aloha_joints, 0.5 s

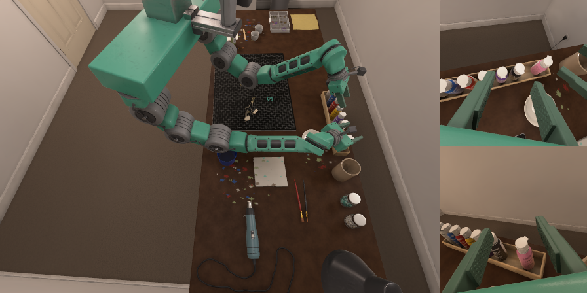R joints -13 27 32 46 -148 56 -63, 744 72 179, 64 71 -31, 74 -67 0, 65. L joints -3 29 23 80 142 117 -41, 677 192 209, 60 -6 -80, -10 -99 0, 55. Torso joints 284. Base. Camera 428 -550 948, -21 40 -89, 92 40 -4
[-0.054, 0.510, 0.403, 1.399, 2.482, 2.048, -0.724, 0.53, -0.228, 0.477, 0.552, 0.809, -2.577, 0.972, -1.101, 0.63, 0.284, 0.000, 0.000, 0.000]

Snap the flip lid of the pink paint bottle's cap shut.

done
